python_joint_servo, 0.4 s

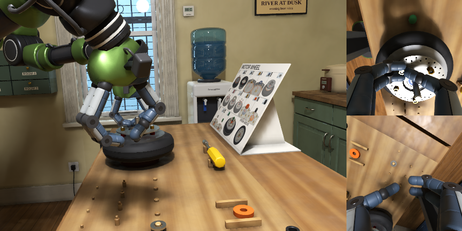R joints 33 -3 107 36 -86 119, 445 -381 169, 0 0 -100, -85 -52 0, 16, tips 0 -17 130, 12 16 131, -12 16 131. L joints -35 -7 101 -20 -60 -148, 424 22 105, -2 0 -100, 99 -13 -2, 0, tips 0 8 127, 12 -6 129, -12 -4 129. Torso joints 837. Base. Camera 486 -800 284, 7 98 -18, 100 -8 -4
right.servo_j([0.577, -0.045, 1.873, 0.621, -1.498, 2.074])
right.gripper.move(0.016)
right.move_thumb(0.000, -0.017, 0.130)
right.move_index(0.012, 0.016, 0.131)
right.move_middle(-0.012, 0.016, 0.131)
left.servo_j([-0.605, -0.126, 1.770, -0.342, -1.046, -2.584])
left.gripper.move(0.000)
left.move_thumb(0.000, 0.008, 0.127)
left.move_index(0.012, -0.006, 0.129)
left.move_middle(-0.012, -0.004, 0.129)
torso.move(0.837)
base.move(0.000, 0.000, 0.000)

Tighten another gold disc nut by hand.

right.move_index(0.012, 0.015, 0.131)
left.servo_j([-0.573, -0.149, 1.786, -0.207, -0.963, -2.818])
left.move_thumb(0.000, 0.003, 0.125)
left.move_index(0.012, -0.003, 0.127)
left.move_middle(-0.012, -0.003, 0.128)
